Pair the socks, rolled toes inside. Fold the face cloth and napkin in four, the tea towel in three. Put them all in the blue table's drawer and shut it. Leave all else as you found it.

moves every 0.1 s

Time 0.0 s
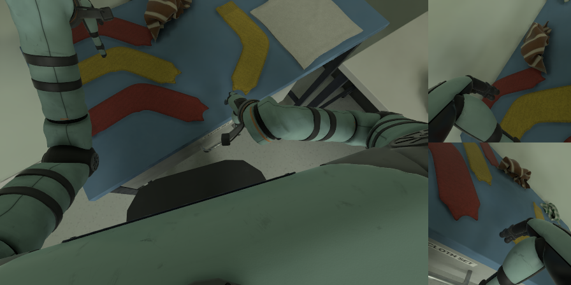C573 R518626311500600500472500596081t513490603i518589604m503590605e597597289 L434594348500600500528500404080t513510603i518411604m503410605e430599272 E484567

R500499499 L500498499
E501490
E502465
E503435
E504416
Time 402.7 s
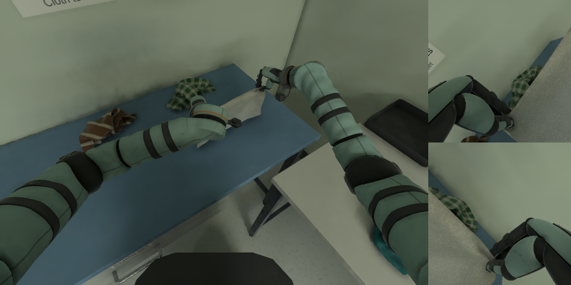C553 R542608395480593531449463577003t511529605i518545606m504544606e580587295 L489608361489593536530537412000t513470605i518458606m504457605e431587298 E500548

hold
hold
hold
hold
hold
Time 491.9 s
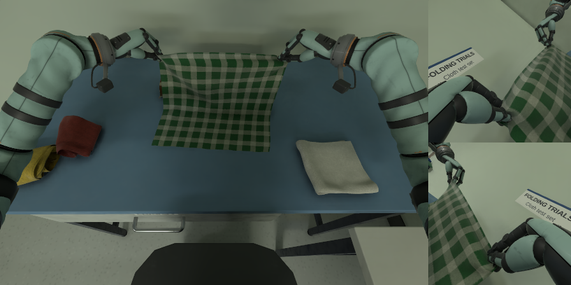C559 R545576362453579540440438550000t515539603i519545606m504532602e605586273 L465576363547579539439562450000t514462605i519456606m503462605e396583277 E500548

R499499496 L499500496
R499501493 L498502494
R498503489 L497504491
R497505486 L497506488
R497506484 L497507487500501500500
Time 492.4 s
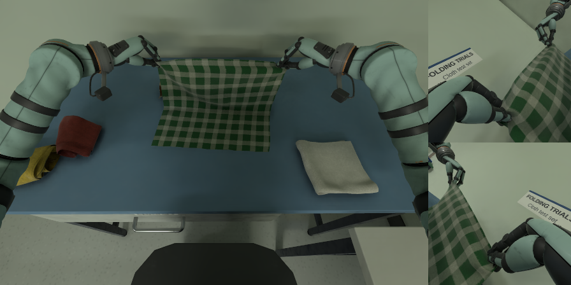C559 R544579357453579540440438550000t515539603i519545606m504532602e607588270 L464579359547579540439562450000t514462605i519456606m503462605e394585274 E500548

R497507483 L496508486
R497508483 L496508486500501500500
R497508483 L497509486
R497508483 L497509486500502500500
R498509483 L497509486
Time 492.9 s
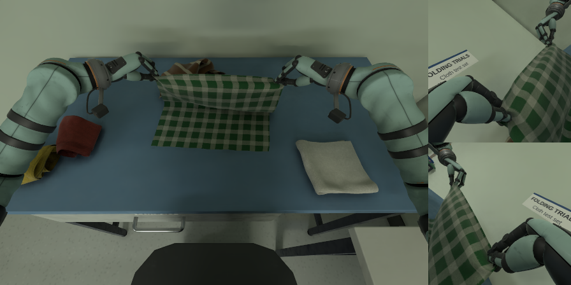C559 R543584349453579540440438550000t515539603i519545606m504532602e609592262 L462584352548578539438562452000t514462605i519456606m503462605e391588267 E500548

R498510484 L497510486
R498510484 L497510486499501500500
R497510484e498510487 L497510486499502500500
R497510485e497510487 L497511487
R498510485e499507488 L498511487500502501500
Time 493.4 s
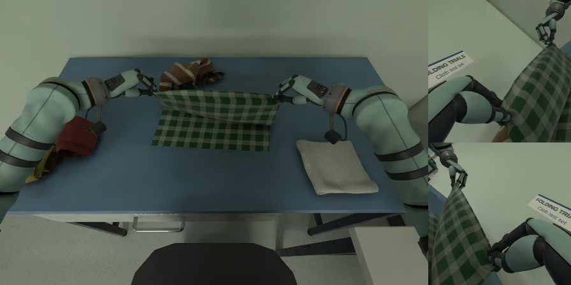C559 R541590340453579540440438550000t515539603i519545606m504532602e609597254 L461590345549579538437562453000t514462605i519456606m503462605e389592260 E500548

R498511485499499499500e500506487 L498511486
R498512486 L498512486499501500500
R498511486 L498512487499501500500
R499511486499498499500 L497512487499502501500
R499512486 L498512487499502501500e501506489
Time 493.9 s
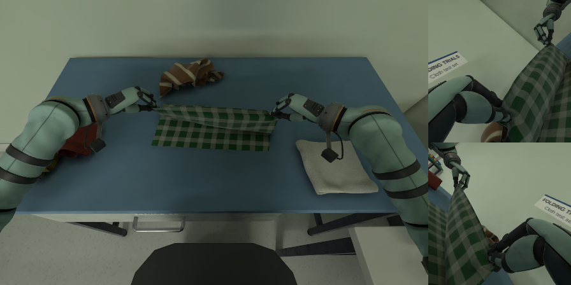C559 R540597333453580538438440550000t515539603i519545606m504532602e609600246 L460596339549579536435561454000t514462605i519456606m503462605e388594253 E500548

R498513487t502526484 L498513487499502501500
R498513487499499499500 L498514488499502501500
R499513487499498498500 L498514488499502501500
R499514488 L498514489499502501500
R499514489499498499500 L499514489498502502500
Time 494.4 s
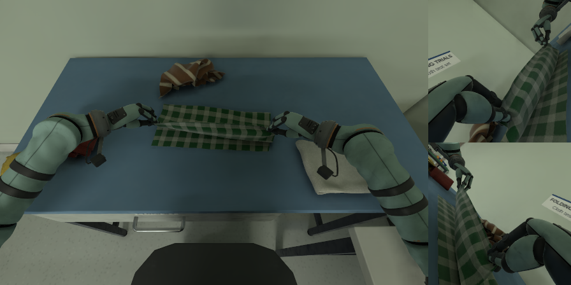C559 R539606326454581536436441550000t515540603i519545606m504532602e608603239 L459605332548581534433558455000t514462605i519456606m503462605e388597246 E500548

R499514490498498498500 L499515490498502502500
R499514491498498497500 L498515491499503502500
R499514491499498498500e497504493 L498514492498503502500
R500511493499498498500e497504495 L499510494498502502500
R500506496e499501498 L499507495499502501500
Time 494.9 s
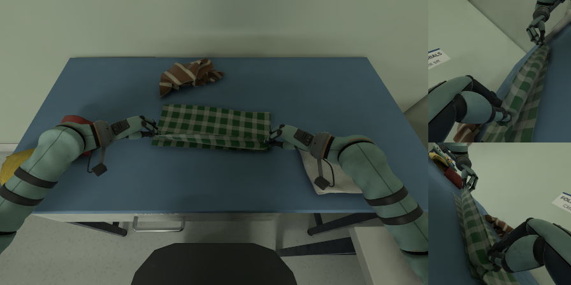C559 R539612322456583533433445549000t515540603i519545606m504532602e608604235 L458612328546584530429555456000t514462605i519456606m503462605e388598243 E500548

R501503498
hold
hold
hold
R501494501 L500495500
R501489502500500500500 L500490502500500500500
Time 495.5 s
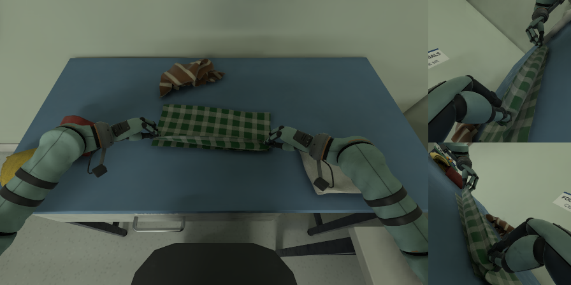C559 R539614322456584532432445549000t515540603i519545606m504532602e608604235 L458613328546584529429555456000t514462605i519456606m503461605e388598243 E500548

R501483504501501501500 L500484504501499499500
R501478506 L501480505
R502475508501501501500 L501478507501499499500
R502474510501501502500 L500476510501498498500
R502475511502501502500 L501476511501498498500
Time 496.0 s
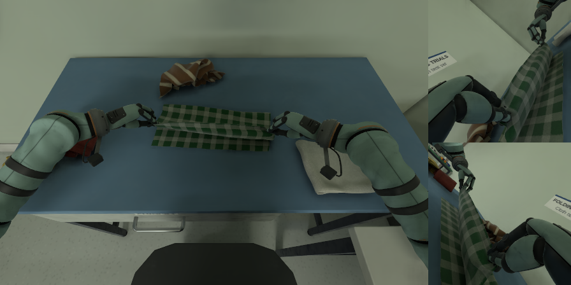C559 R539602326455582534435443550000t515540603i519545606m504532602e610601241 L459603332547582532431557455000t514462605i519456606m503462605e386595248 E500548

R502475512e501495517 L501476512501498498500e501496515
R502476514501501501500 L501477512e502496516
R502477515501501501500 L501478513501499499500
R502477515501501501500 L501477515501498498500
R502477516501501501500 L501478515501498498500
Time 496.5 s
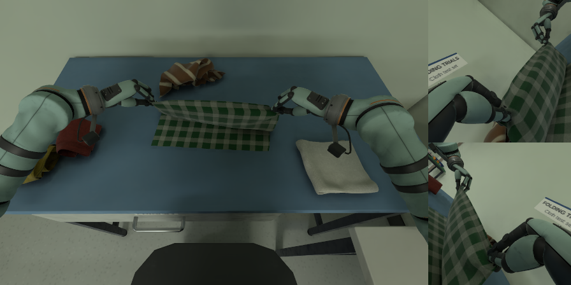C559 R540590333454581537437441550000t515540603i519545606m504532602e611596250 L460591340548580535434559454000t514462605i519456606m503462605e387591256 E500548

R502478518501501501500 L502479515
R502479518502501501500 L502480516501499499500
R502481520 L501482518501498499500
R502484521501501501500 L502484519501498499500
R502488523501502501500 L502488521
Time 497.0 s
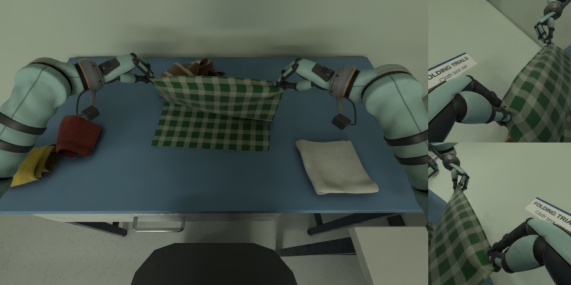C559 R541580344453579539439439550000t515540603i519545606m504532602e611591261 L461581350549579537437561453000t514462605i519456606m503462605e389587266 E500548

R502492524 L502492522500498500500
R502496525500502500500e487498519 L502496523
R502498526 L502497523501498500500
R502499526501502500500 L502498523501498500500
R502500525501502500500 L503499523500498500500
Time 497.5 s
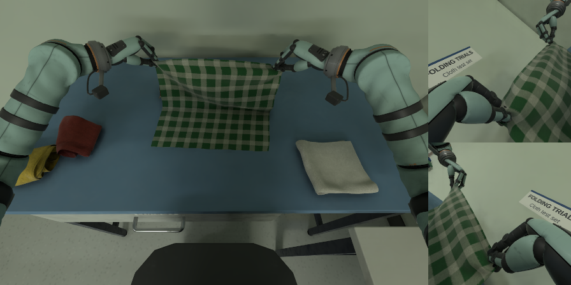C559 R542579359454579540440439552000t515540603i519545606m504532602e605589270 L462580363548579539438562451000t514462605i519456606m503462605e395584275 E500548

R502500525 L503498523
R502502525500501500500 L502499523
R502507521 L502505519
R501512516 L502510515
R501512510 L501510510
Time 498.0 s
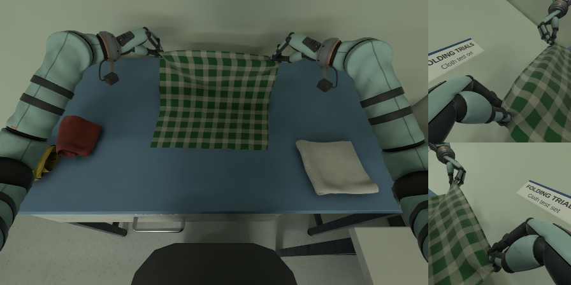C559 R543583371454579541441439553000t515540603i519545606m504532602e599588277 L463582375547579539439561450000t514462605i519456606m503462605e402583282 E500548

R500508505 L501507504
R500503501 L500503501
hold
R500499499
hold
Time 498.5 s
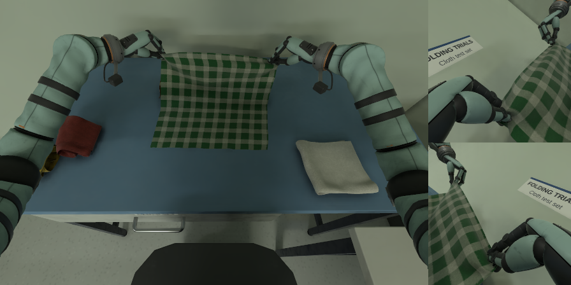C559 R543586372454579541441438553000t515540603i519545606m504532602e598589278 L463585376547579539439561450000t514462605i519456606m503462605e404584283 E500548

hold
hold
hold
R500499497 L500500496500499500500
R500501494500501500500 L499502492
R500504490500502500500 L499505488500499500500
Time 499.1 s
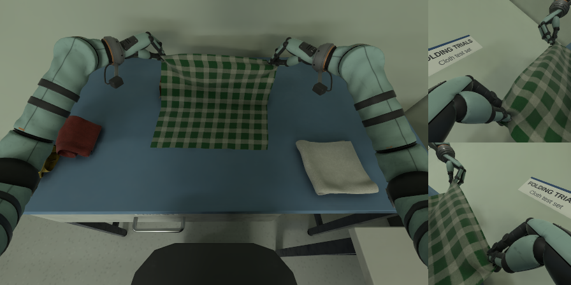C559 R543587371454579541442439553000t515540603i519545606m504532602e598590277 L463586375547579540439561450000t514462605i519456606m503462605e403585282 E500548

R499506487 L498506486
R498507485501501500500 L498508484500498500500
R498507485501502500500 L498508483
R499508484 L498508482500499500500
R499508483 L498508482500499499500
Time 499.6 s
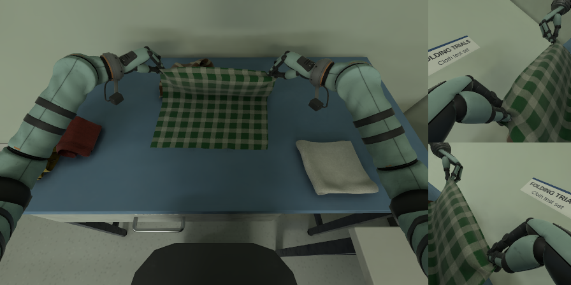C559 R542592364456578543443438554000t515540603i519545606m504532602e600595269 L462591367545579541440561448000t514462605i519456606m503462605e398589274 E500548

R498507483499501500500 L498508482
R498507483 L498508482500499500500
R498507482 L498507482e497510485
R499506482500500500500 L498507482
R499506482500501500500e499510485 L498507483500499500500
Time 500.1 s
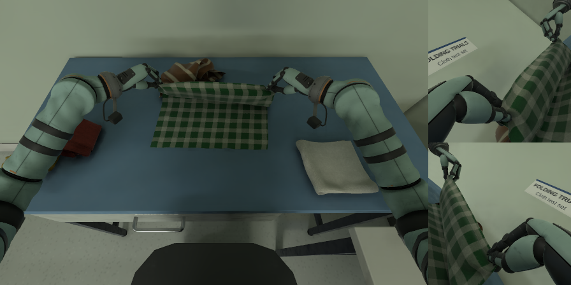C559 R541596356456579543444439556000t515540603i519545606m504532602e603599261 L461595358545579542442562447000t514462605i519456606m503462605e395594265 E500548

R498507482 L498508482
R498507482 L498508482
R498507482500500500500 L498507482
R498507482500501500500 L498507482500500500500
R499507482 L498507483500499500500
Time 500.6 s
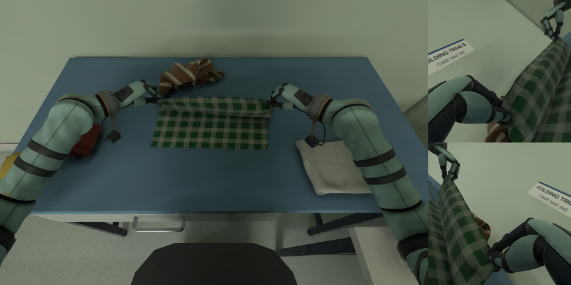C559 R540601346457579544445438557000t515540603i519545606m504531602e602603252 L460601348544579543442562446000t514462605i519456606m503462605e393598256 E500548

R499507482 L498507483
R498507482500501500500 L498508482
R498508483 L498508482
R500498499500500500500 L500498499
Rm500497498
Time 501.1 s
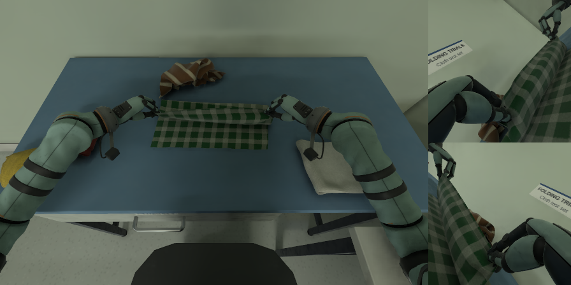C559 R540603340458579545446438557000t516540603i519545607m504531601e603605247 L459604342544579543443562446000t514462605i519456606m503462605e392599250 E500548

hold
R501499500
hold
hold
hold
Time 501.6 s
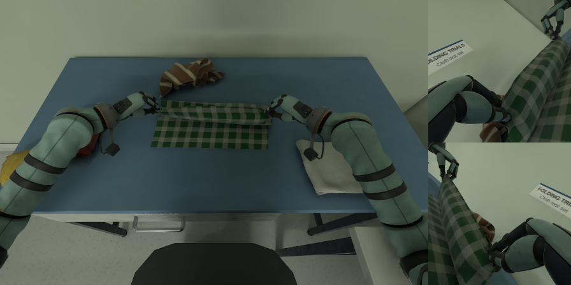C559 R540603340458579545445438557000t516540603i519546607m504532602e603605246 L459604343544579543443562446000t514462605i519456606m503462605e392599250 E500548

hold
hold
hold
hold
hold
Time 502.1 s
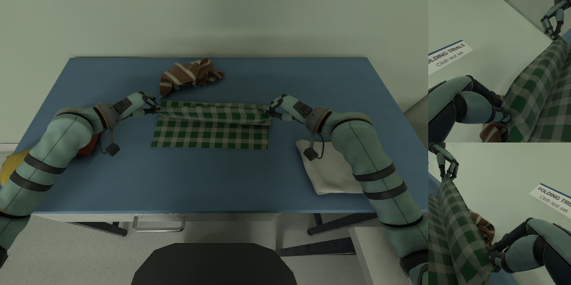C559 R540603340458579545445438557000t516540603i519546607m504531601e603605246 L459604343544579543443562446000t514462605i519456606m503462605e392599250 E500548

hold
hold
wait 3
Re506495502
Re523479507
Re536464512
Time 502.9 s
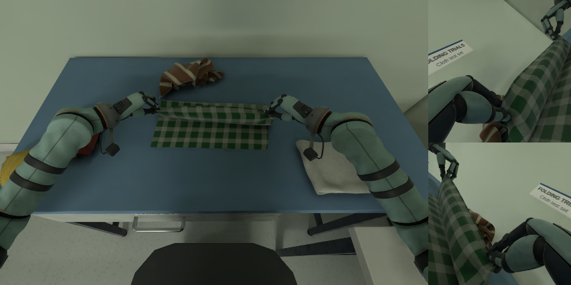C559 R539603340458579545445438557000t515540603i519546607m504530601e607602247 L459604343544579543443562446000t514462605i519456606m503462605e391599250 E500548

Re536458515
Re529458516 L500499499
Re522462515
Re516466514
Re512471513
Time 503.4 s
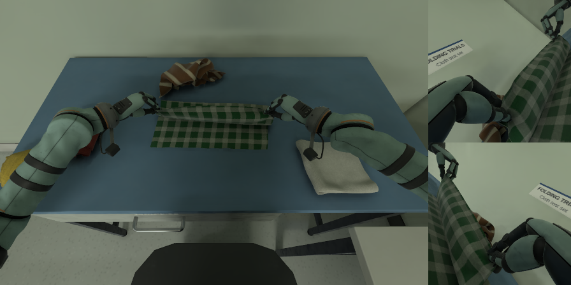C559 R539603340458579545446438557000t515540603i519545607m504530601e621581255 L459604343544579543443562446000t514462605i519456606m503462605e391599250 E500548

Re507480509
hold
hold
hold
hold
L500498499e494493503
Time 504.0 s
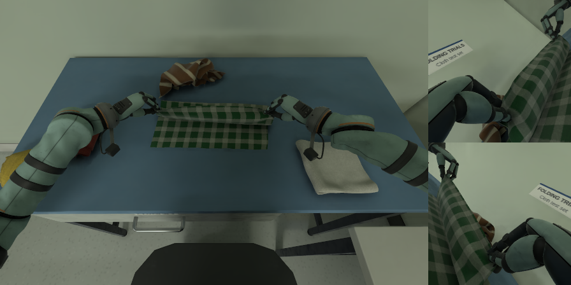C559 R539603340458579545446438557000t515540603i519545607m504530601e623576257 L459604343544579543443562446000t514462605i519456606m503462605e391599250 E500548

Le482479507
Le475468511
Le477465512
Le481465513
Le486470512
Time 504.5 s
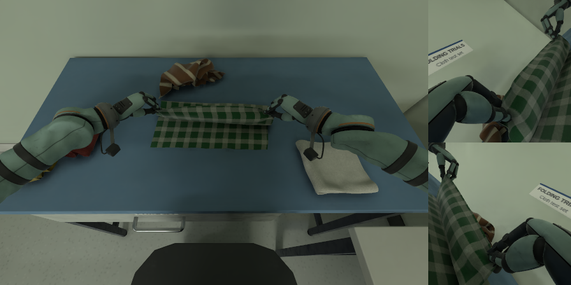C559 R540603340458579545445438557000t515540603i519545607m504530601e623576257 L459604343544579543443562446000t514462605i519456606m503462605e381583255 E500548

hold
Le498494503
hold
hold
hold
R500499497500500499500 L500499497500500501500
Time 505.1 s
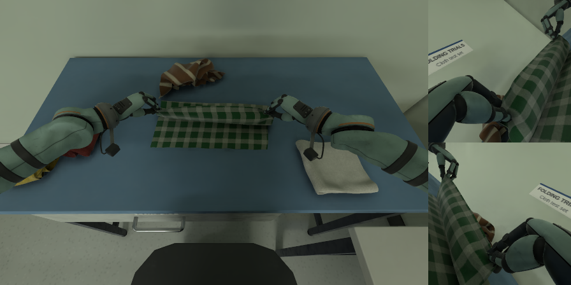C559 R539603340458579545445438557000t515540603i519545607m504530601e623576257 L459604343544579543443562446000t514462605i519456606m503462605e379579257 E500548

R500500494499499499500 L500500494499500501500
R499502491497499498500 L499501491498501502500
R499503489497499497500 L499502489497502503500
R499504488497498497500 L499503488496501503500
R498504487496498497500 L499504488496501503500
